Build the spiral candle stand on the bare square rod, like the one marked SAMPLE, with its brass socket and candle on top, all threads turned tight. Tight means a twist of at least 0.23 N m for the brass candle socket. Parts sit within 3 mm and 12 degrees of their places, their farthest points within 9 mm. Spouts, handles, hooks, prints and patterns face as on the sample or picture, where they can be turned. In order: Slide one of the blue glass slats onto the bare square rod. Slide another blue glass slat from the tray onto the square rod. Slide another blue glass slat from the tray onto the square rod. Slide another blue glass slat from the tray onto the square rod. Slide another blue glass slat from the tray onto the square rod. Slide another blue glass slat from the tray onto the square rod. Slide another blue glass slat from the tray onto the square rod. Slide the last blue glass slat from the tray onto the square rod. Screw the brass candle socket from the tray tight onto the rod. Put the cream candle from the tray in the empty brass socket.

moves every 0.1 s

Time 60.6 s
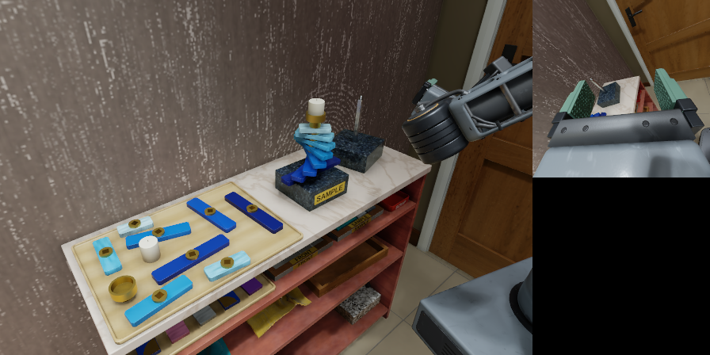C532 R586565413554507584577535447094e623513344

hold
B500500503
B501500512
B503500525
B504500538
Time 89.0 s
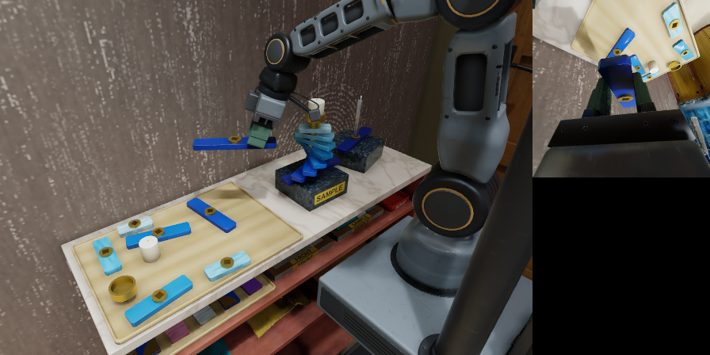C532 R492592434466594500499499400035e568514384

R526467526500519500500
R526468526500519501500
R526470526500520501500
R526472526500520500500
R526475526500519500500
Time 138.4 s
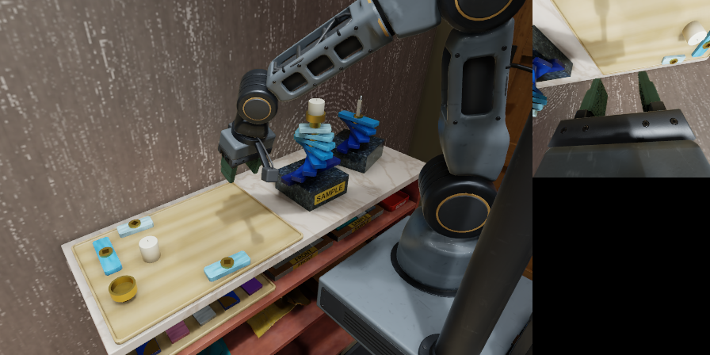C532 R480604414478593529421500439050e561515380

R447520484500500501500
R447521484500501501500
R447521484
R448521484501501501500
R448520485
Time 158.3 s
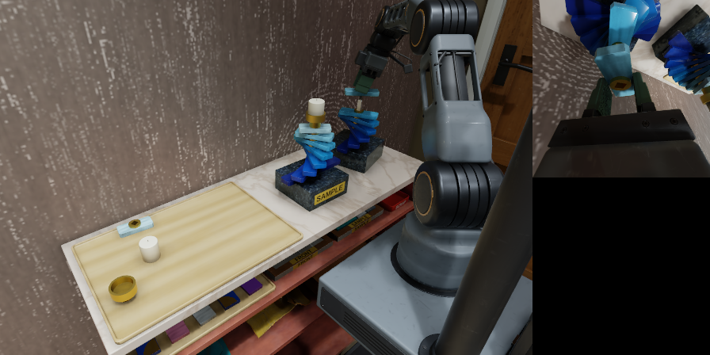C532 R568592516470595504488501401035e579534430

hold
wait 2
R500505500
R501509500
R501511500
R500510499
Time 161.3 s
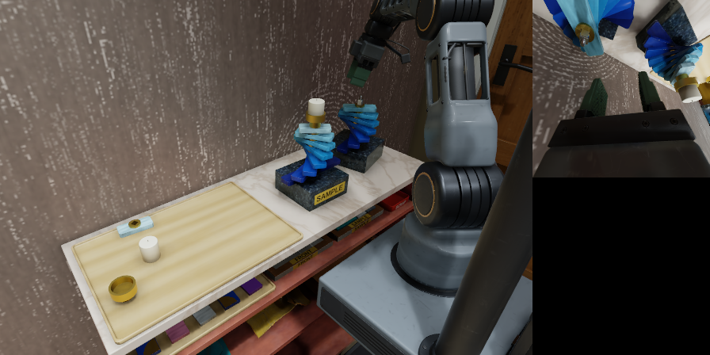C532 R559581502470595503496501400050e575525417

R459476467499494501500
R458479467499494501500
R456482468499494500500
R454486468500494501500
R453491468500494501500
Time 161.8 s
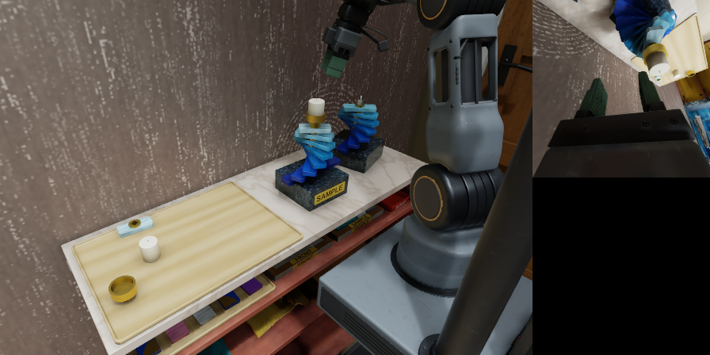C532 R536571484469595499506501400050e570518403

R453495468500493501500
R451499469499493500500
R451503471499494501500
R451507473499494501500
R451512473500494501500
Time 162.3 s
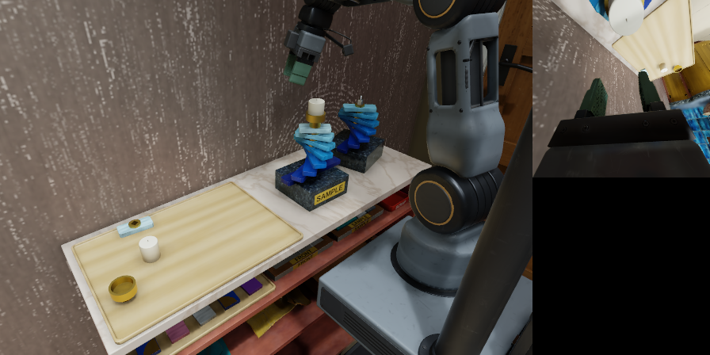C532 R511571468469595495518501402050e566517396

R451516475500494501500
R452520476499494501500
R452522478499494501500
R453526479500495500500
R454528481500495501500
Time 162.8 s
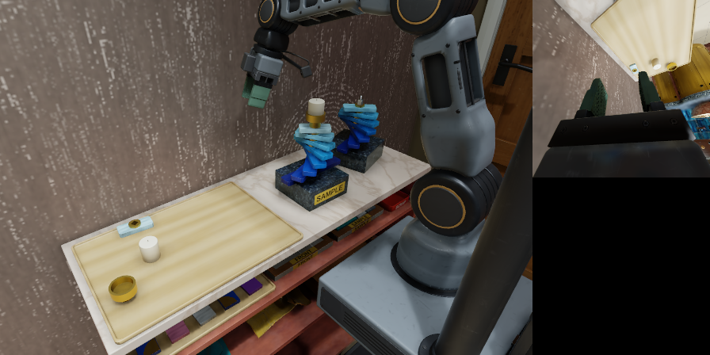C532 R486581455469595491528500404050e557519398

R454530482500495501500
R455531483500495501500
R456532483500495501500
R456532483500495501500
R455533483500495501500
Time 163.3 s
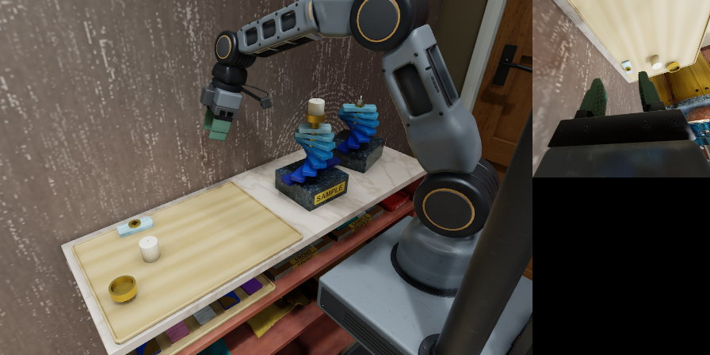C532 R463597445469594488537500407050e542526402

R455533483499495500500
R456533483499495500500
R456532484500495501500
R456532483500495501500
R456532484500496501500
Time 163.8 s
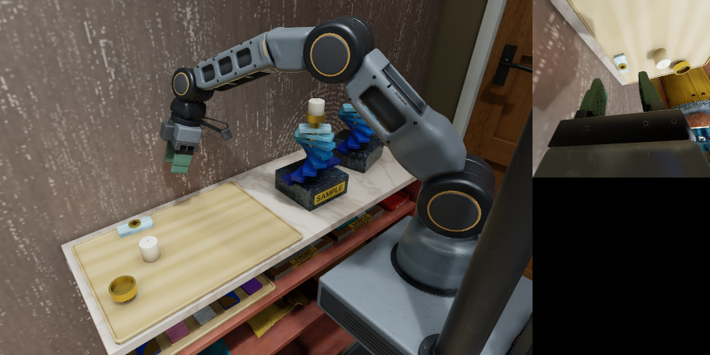C532 R440614436471594485546500411050e525540404

R459532485500496501500
R462531486500496501500
R467530488500496501500
R473529490500497501500
R483523494500498501500
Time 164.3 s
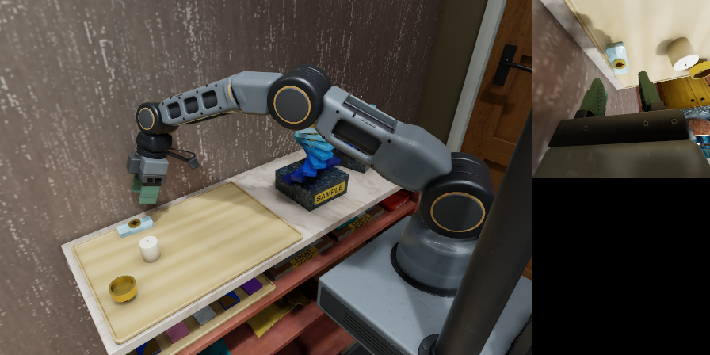C532 R422629428471594482552500414050e511560404

R491517498
R497509500
hold
hold
hold
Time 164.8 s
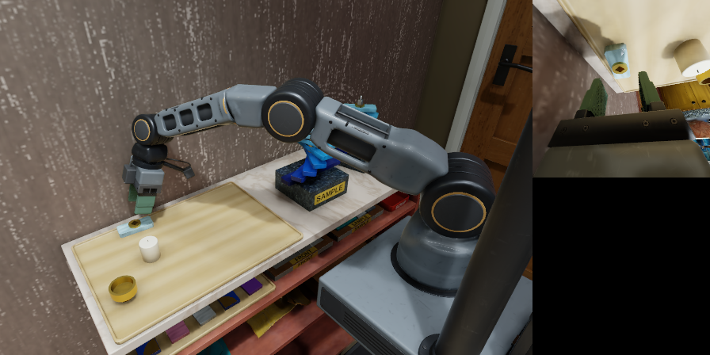C532 R419634427471594482552500415050e509564404

hold
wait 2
R499506501
R499513502
R499521503
R500525502
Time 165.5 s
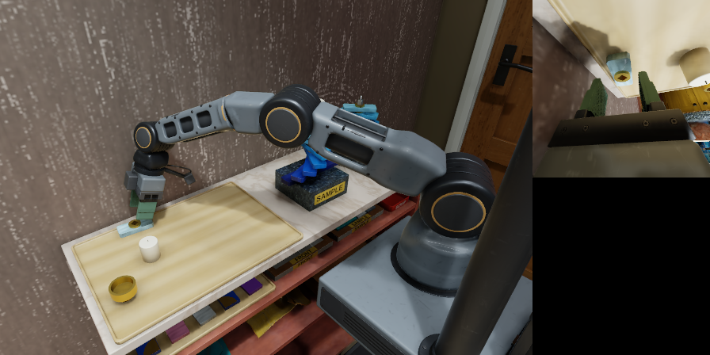C532 R419640428471594482552500415050e508567405

R500522501
R500515500500500500460
R500507500500500500460
R500503500500500500460
hold
hold
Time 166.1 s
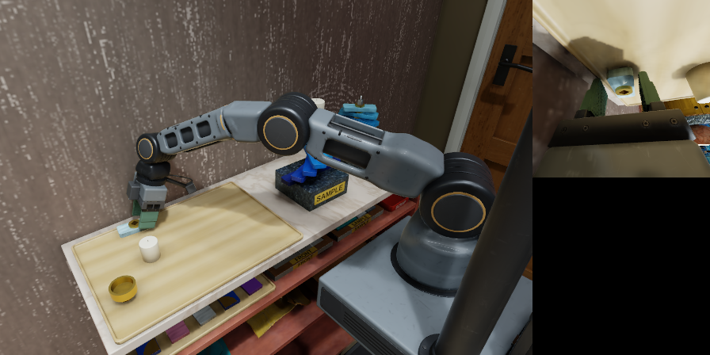C532 R419646428471594482552500415050e507571405

hold
hold
R500500500500500500460
hold
hold
R500494500
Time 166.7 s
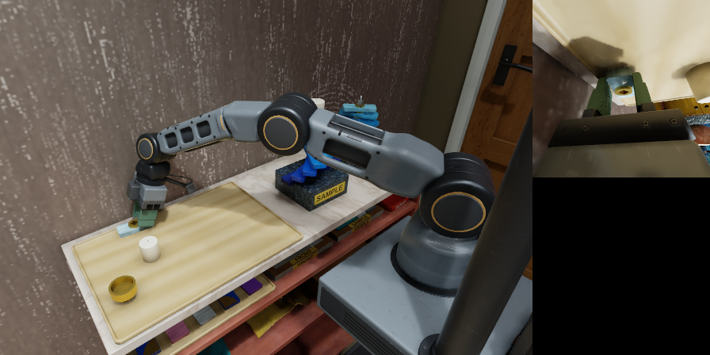C532 R419646428471594482552500415035e507571405

R501486500
R502472501
R506462502
R514455506500501500500
R523453510
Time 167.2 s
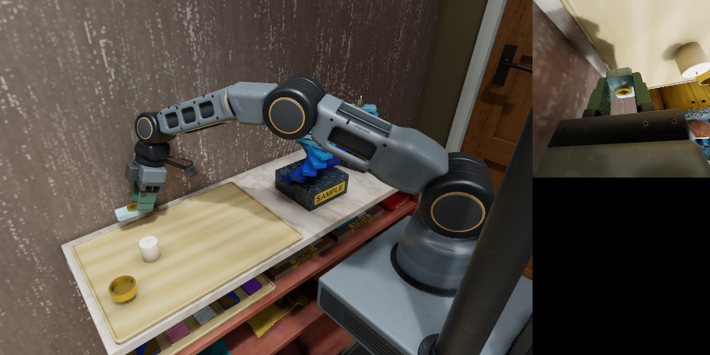C532 R422631429471594483552500414035e510561405

R533457514499502500500
R539462516499502500500
R542466517500502500500
R543467517500502499500
R543468517500502499500
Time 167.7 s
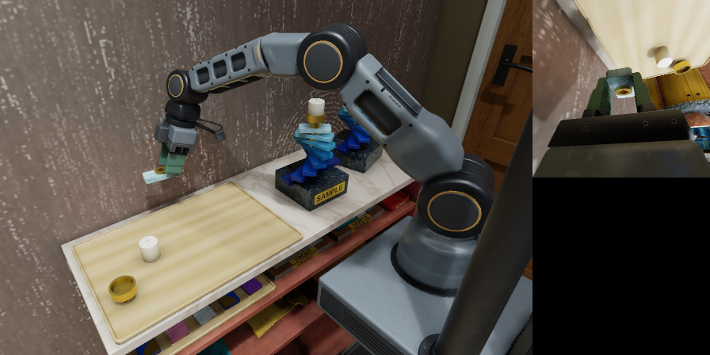C532 R441611437470594483549500413035e526540405

R543467518500502500500
R543467518500502500500
R543468518500503500500
R543468518
R544467518500502499500
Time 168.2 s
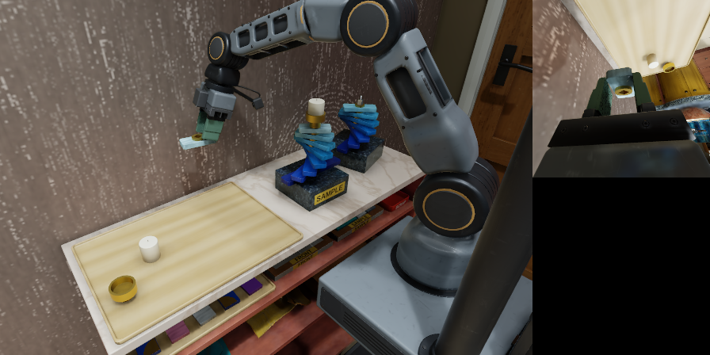C532 R464594447469594485545500411035e543526403

R543467518500502499500
R543468518500503500500
R544469519
R545470519500502500500
R545472520500502499500
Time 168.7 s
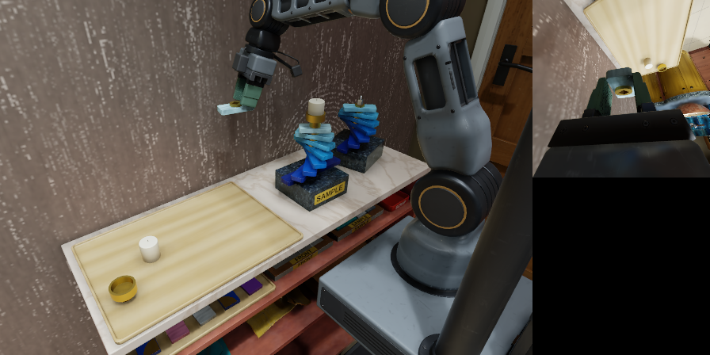C532 R486578456468594486541500409035e556520400

R546473522500503500500
R547476524500503500500
R547480524
R548483526500502499500
R548486528500503500500
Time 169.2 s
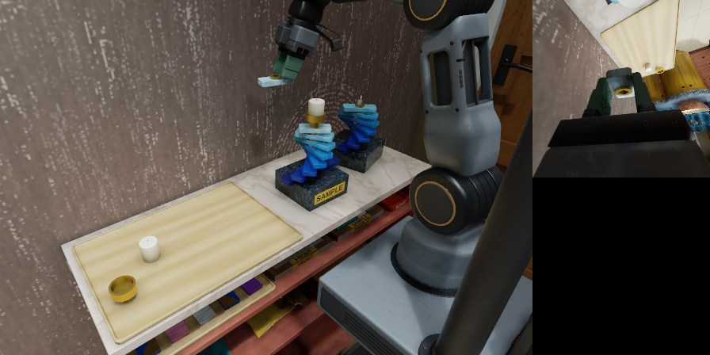C532 R510566468468594487537500407035e565518399

R549491529500503500500
R549495530500503500500
R548499531500503500500
R547503532500503500500
R546508533500503499500
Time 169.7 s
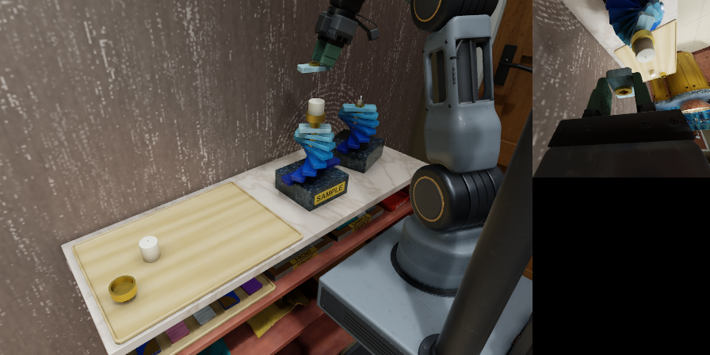C532 R535564484467594489532500405035e570520407

R545512533500503499500
R544516533500503500500
R542519533501503500500
R540523533501503500500
R538526533
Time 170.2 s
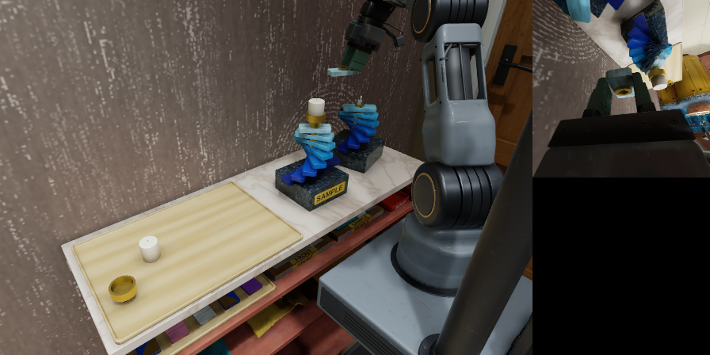C532 R557573501467594491527500404035e575528422

R536528532500502500500
R532529530500503500500
R527529525
R522527520
R514522513500501500500
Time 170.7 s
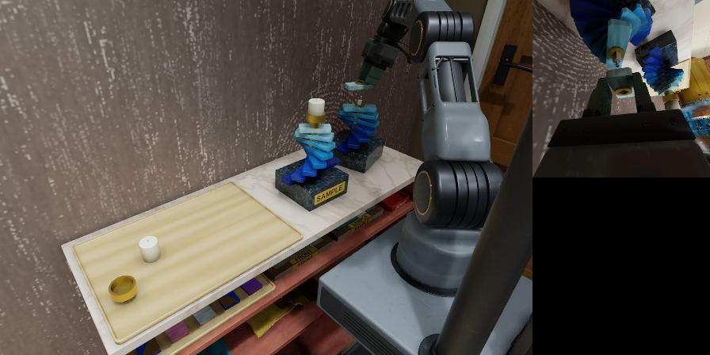C532 R573587515466594491524500403035e582541436

R506516506
R502508502
hold
R500499500
hold
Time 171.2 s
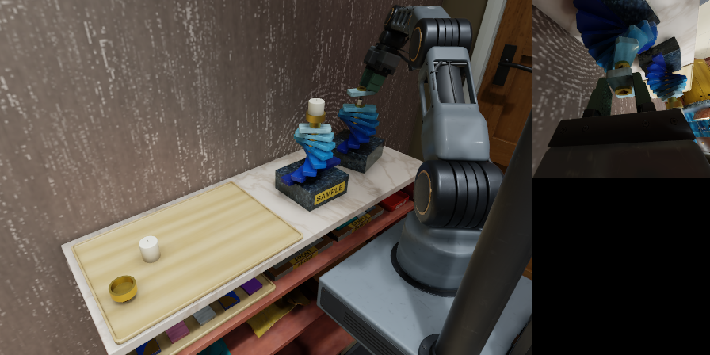C532 R575592517466594492523500403035e583543438

hold
hold
R500505499501501500500
R501510497501502500500
R501511497
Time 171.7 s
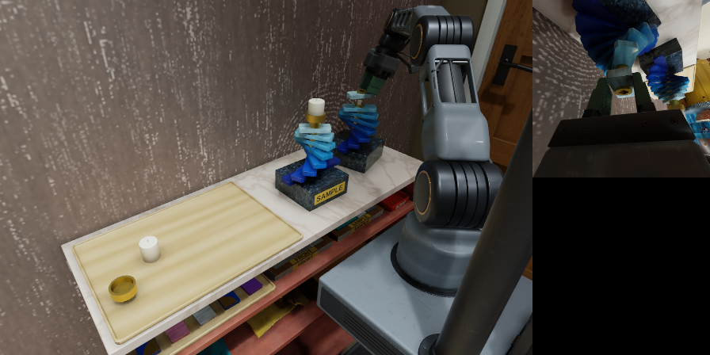C532 R575594516466594493522500402035e583542437

R500510499
R499509501
R500509500
R500508500
R500508500500500500510
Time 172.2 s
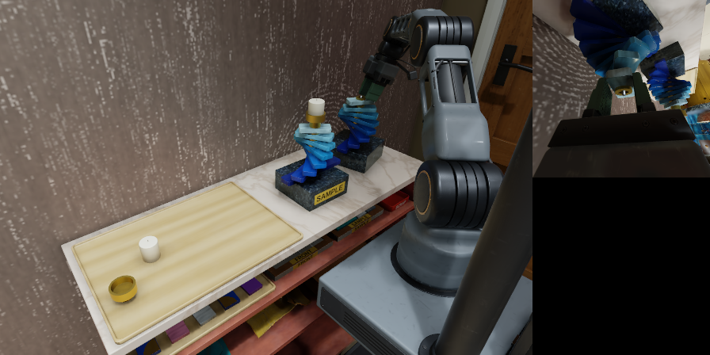C532 R575599517466594493522500402035e583542437

R500505500500500500508
R500502500
R500501500
hold
hold
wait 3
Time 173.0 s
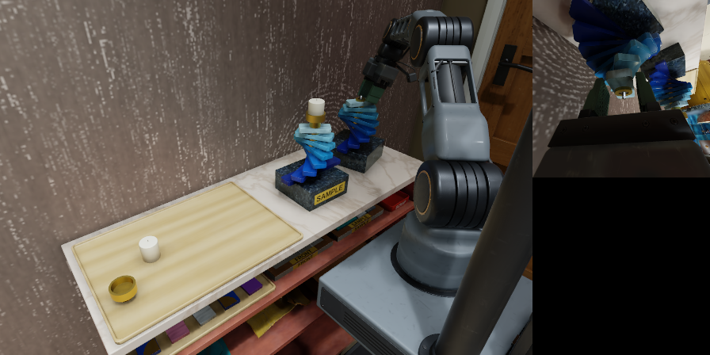C532 R575600516466594493522500402043e583542437

R500494500500500500507
R500487499500500500522
R498476492
R495470483500500499500
R491475468
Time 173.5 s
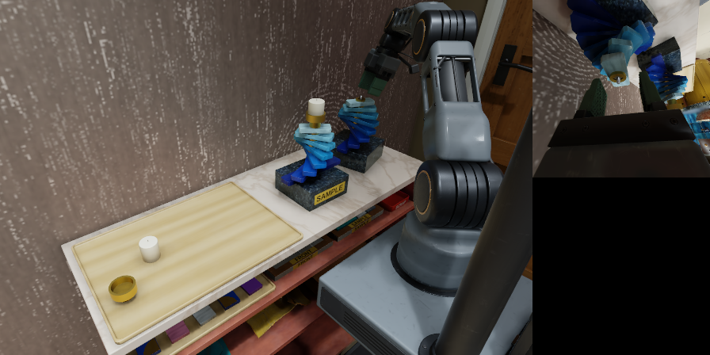C532 R574591513467594493521501402056e582538433

R487485454500500498500
R485493446500500498500
R484496445500500498500
R484498447500501498500
R482498447500501497500
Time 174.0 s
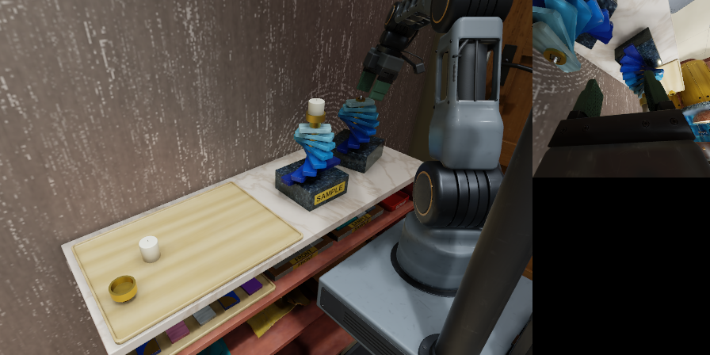C532 R567587487470595494521501402065e578520408

R479499447500500497500
R477501448500500497500
R475502449
R473502451500500498500
R470503452500501497500
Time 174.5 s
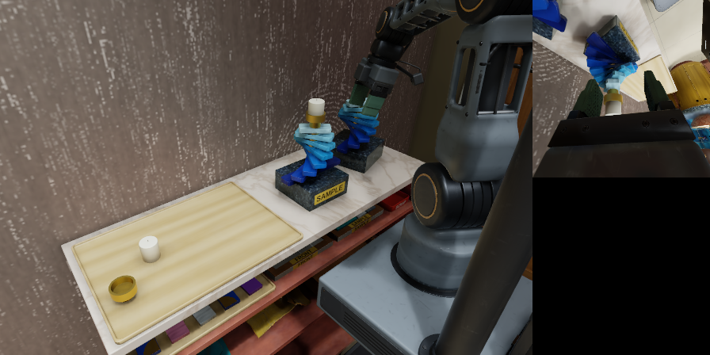C532 R555588460474596496520501402065e576514382

R468505453
R466506455499500498500
R464507457499500497500
R462508458500500497500
R460509460500501498500
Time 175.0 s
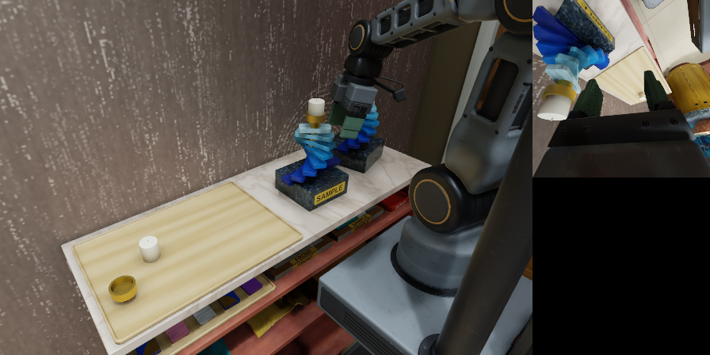C532 R538592436479598496519501402065e581514366

R458510463500501498500
R456512465500501498500
R455512467500500498500
R454513468499500498500
R452515470499500498500
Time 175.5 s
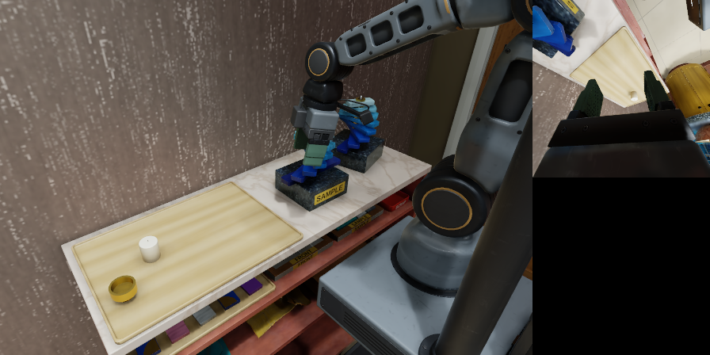C532 R516598418484599497518500402065e584514370

R451516472500501498500
R450516475500501498500
R449516476500501498500
R449517477500500498500
R449517477500500498500
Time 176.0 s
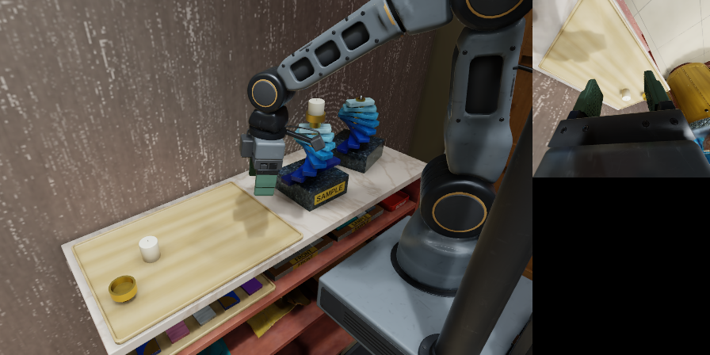C532 R491606404488599498517500401065e566514380

R449518477500501498500
R449518477500501498500
R449518477500500498500
R449517477500500498500
R449517478500501498500
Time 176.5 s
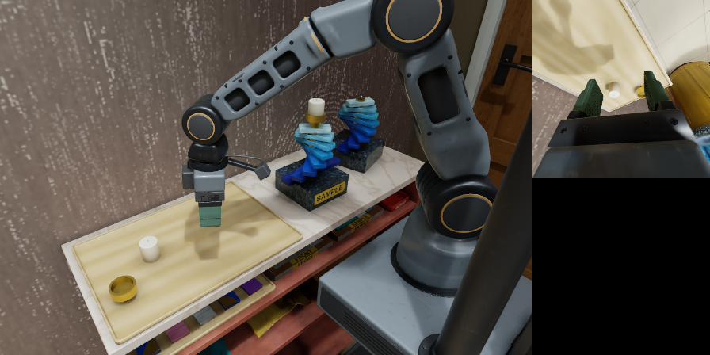C532 R466615392493600499516500401065e541522381

R449518477500501498500
R450518477500500498500
R450518477500500498500
R452518479500501498500
R456519480500501498500
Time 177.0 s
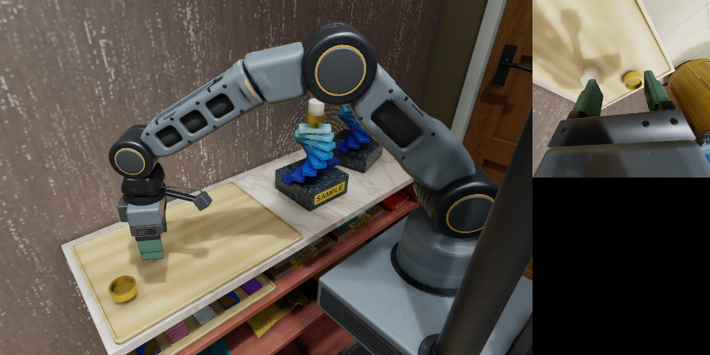C532 R441623380498600499515500401065e519539377

R461520483
R467521485500500499500
R478519490
R489515495
R496508498
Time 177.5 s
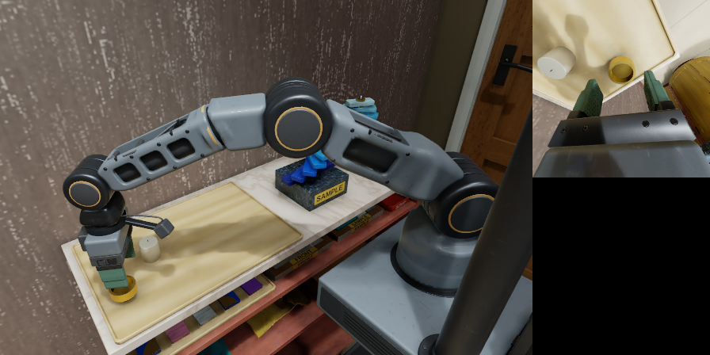C532 R427633373500600500515500401065e507556374

R498503500500500500500
hold
hold
hold
R499506500
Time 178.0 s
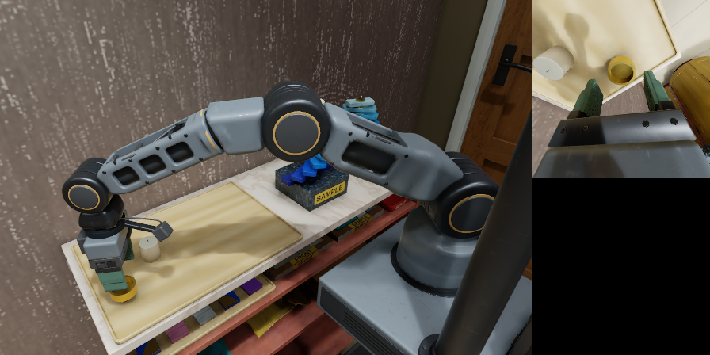C532 R426633373500600500515500401065e506557374

R498513500501500500500
R497522500
R498526500
R500522500
R500514500500500500460
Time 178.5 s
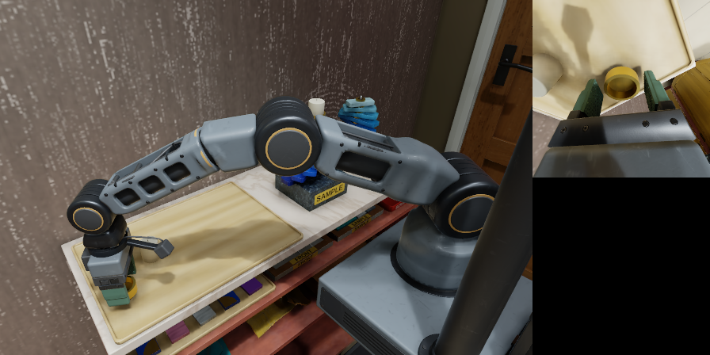C532 R425644373500600501515501401065e504563374

R500507500500500500460
R500504500500500500460
hold
R500499500500500501460
R500499500500500500460
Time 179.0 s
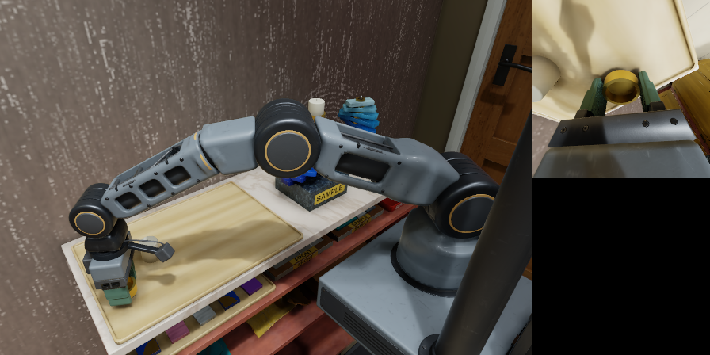C532 R425646373500600501515501401050e503564374

R500499500500500500490
R500500500500500500490
R500499500500500500490
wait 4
R501499501
hold
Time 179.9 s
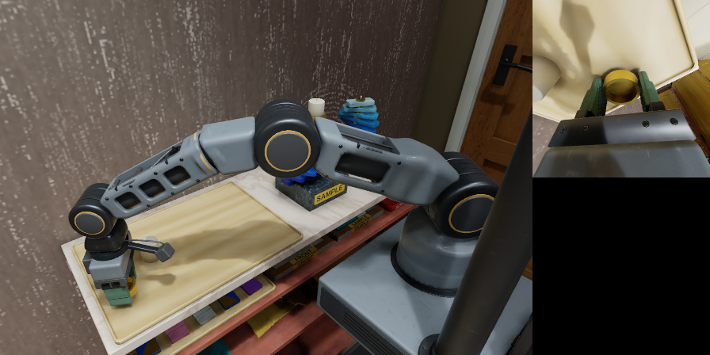C532 R425645373500600501515501401050e503564374

hold
R500499500
hold
R500498500
R500494500
R501486500
R503473501
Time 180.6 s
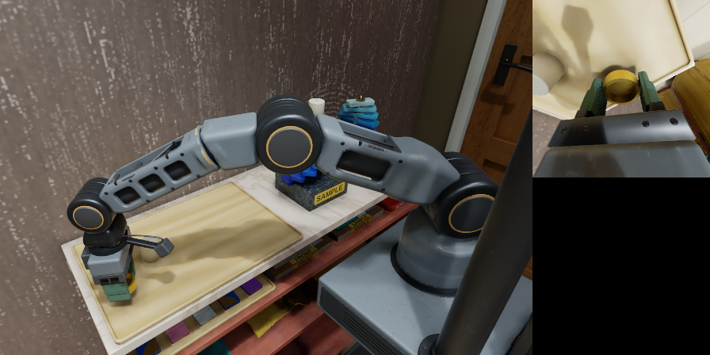C532 R426642373500600501515501401050e504562374

R507462504500499500500
R518457509500496500500
R530459515500494500500
R540468519500493500500
R545476522500492500500
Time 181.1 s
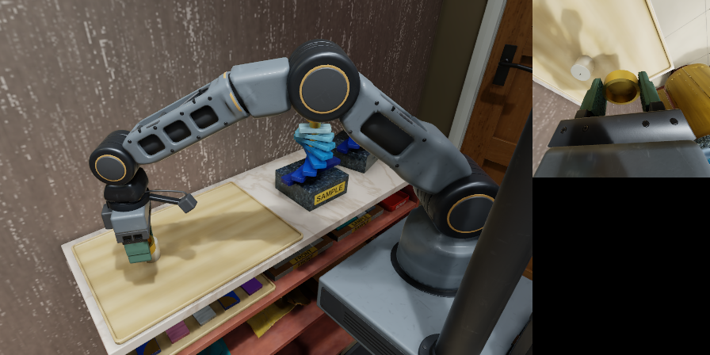C532 R439623380499600501523501403050e515543377

R548481523500491499500
R549481524500491499500
R550482524500491500500
R549482524500491500500
R549482524500491499500
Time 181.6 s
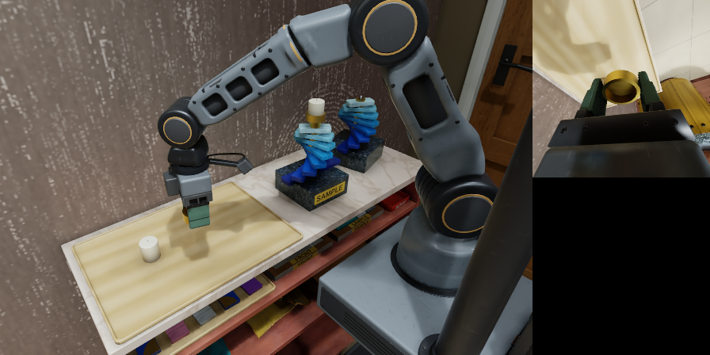C532 R465613393499600500539501408050e536525381

R549482524500491499500
R549482524500491500500
R550481524500491500500
R550481524501491499500
R549482524501491499500
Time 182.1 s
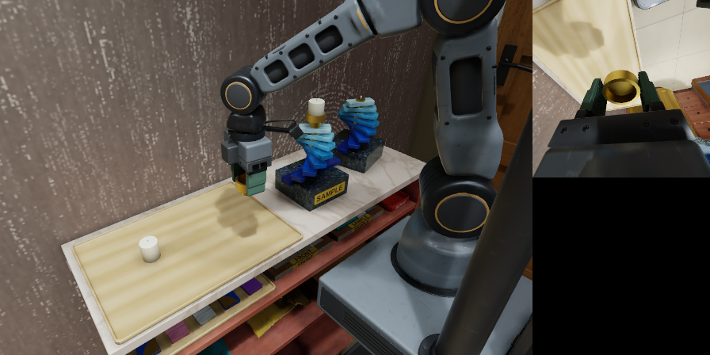C532 R490604405499600500553501415050e559515382

R549482524500491499500
R548482525500491500500
R548483527500491500500
R548483528501491499500
R547484531501491499500
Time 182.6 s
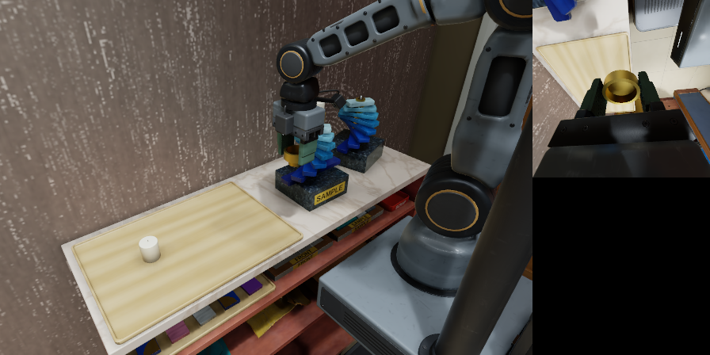C532 R515595419499600500566501425050e578513375

R545485533500490499500
R544486536500490500500
R543486537501491500500
R541487539501491499500
R539489542501490499500
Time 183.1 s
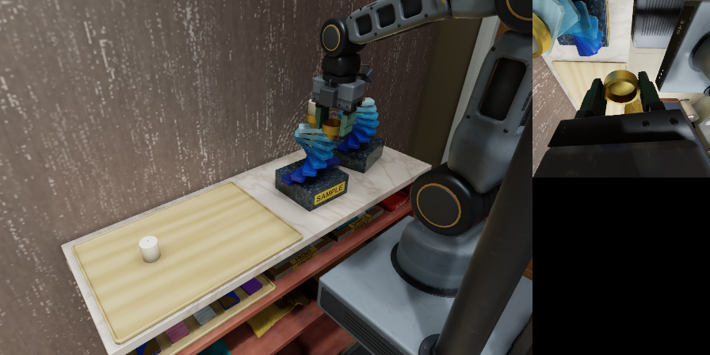C532 R537589438499600500578501437050e581514370

R538491545500490499500
R536492546500491500500
R533493548501491500500
R531494550501491499500
R528496552501491499500
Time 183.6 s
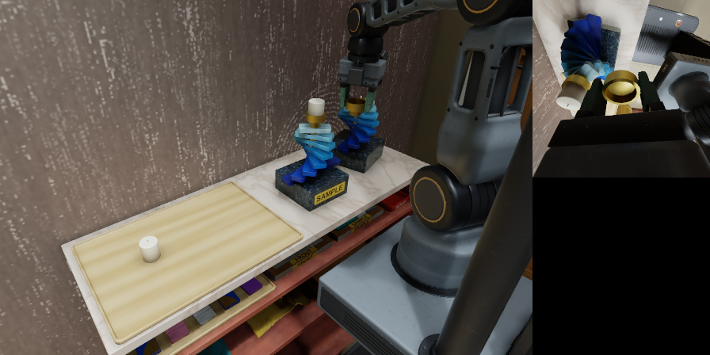C532 R554585462499600500587500451050e575513381

R526497553501491500500
R524498554501491500500
R522500555501492499500
R519502556500492499500
R516502556500492500500
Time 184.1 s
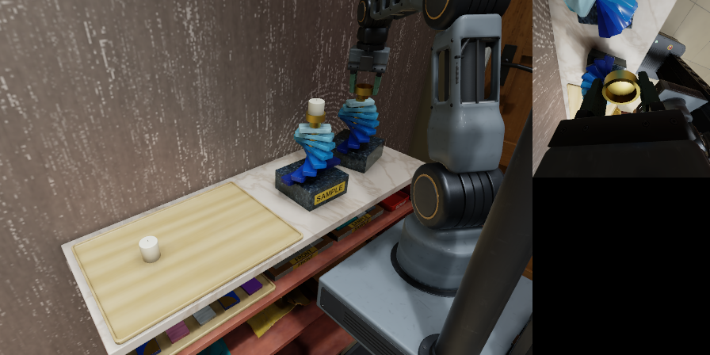C532 R564584489500600499594500465050e573519405

R514503555501492500500
R513506553501493500500
R511509548501494500500
R509512541501495500500
R506513527501496500500
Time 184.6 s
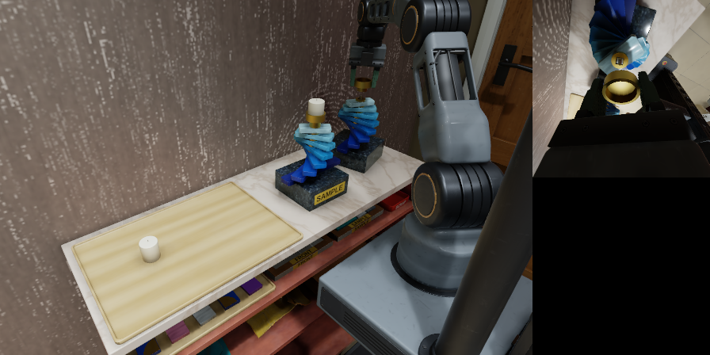C532 R570588513499600500597501476050e574533428

R504512515
R501507506
R500503502
hold
hold
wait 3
